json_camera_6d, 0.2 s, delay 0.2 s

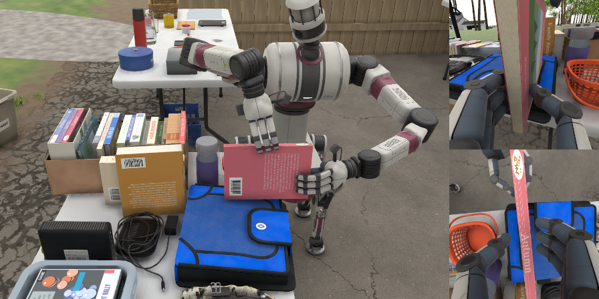R 120 -19 1238, 26 90 36, -2 38 -93, 37, tips 0 -29 145, 23 25 147, 0 25 147, -23 25 147. L 223 94 1296, -96 21 -20, -27 -35 90, 11, tips 0 14 144, 23 -16 146, 0 -14 147, -23 -13 147. Camera 838, 0 -87 -49
{"right": {"position": [0.120, -0.019, 1.238], "rotation": [0.964, -0.238, -0.117, -0.019, 0.377, -0.926], "gripper": 0.037, "thumb": [0.000, -0.029, 0.145], "index": [0.023, 0.025, 0.147], "middle": [0.000, 0.025, 0.147], "ring": [-0.023, 0.025, 0.147]}, "left": {"position": [0.223, 0.094, 1.296], "rotation": [-0.117, -0.913, -0.391, -0.268, -0.350, 0.898], "gripper": 0.011, "thumb": [0.000, 0.014, 0.144], "index": [0.023, -0.016, 0.146], "middle": [0.000, -0.014, 0.147], "ring": [-0.023, -0.013, 0.147]}}

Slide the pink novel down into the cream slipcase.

{"right": {"position": [0.122, -0.010, 1.241], "rotation": [0.964, -0.239, -0.117, -0.019, 0.377, -0.926], "gripper": 0.022, "thumb": [0.000, -0.021, 0.145], "index": [0.023, 0.018, 0.147], "middle": [0.000, 0.018, 0.147], "ring": [-0.023, 0.018, 0.147]}, "left": {"position": [0.223, 0.094, 1.296], "rotation": [-0.125, -0.913, -0.389, -0.270, -0.346, 0.898], "gripper": 0.000, "thumb": [0.000, -0.009, 0.132], "index": [0.023, -0.001, 0.140], "middle": [0.000, 0.005, 0.139], "ring": [-0.023, 0.005, 0.139]}}
